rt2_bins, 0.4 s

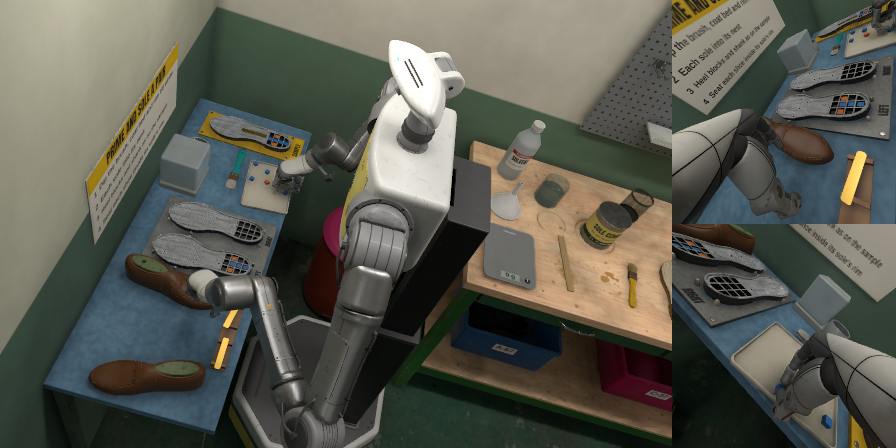R 293 -351 6, 0 0 -100, 97 25 0, 0, tips 18 40 123, 19 63 124, 7 47 80, -11 44 71. L 393 172 103, -1 0 -100, -77 64 1, 45, tips 12 -9 132, 16 -93 134, 7 -47 80, -11 -43 71. Base. Camera 231 931 1439, -6 -64 -76, -95 -18 24

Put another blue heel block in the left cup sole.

0 128 128 133 128 128 128 255 128 129 126 128 126 126 128 128 125 128 128 126 128 128 128 128 128 128 145 128 128 128 128 128 128 128 128 128 128 128 128 128 128 128
